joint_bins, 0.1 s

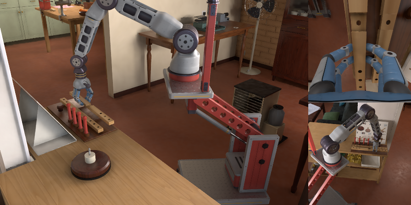R joints 11 59 97 0 24 -48, 788 -113 798, 0 0 -100, 80 60 0, 24, tips 18 -20 146, 18 20 146, -18 20 146, -18 -20 146. Torso joints 510. Base. Camera 471 1413 1548, -6 -89 -45, -100 6 1

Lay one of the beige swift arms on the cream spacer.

127 122 132 127 129 129 17 128 128 128 128 128 128 128 128 128 128 128 128 128 128 128 128
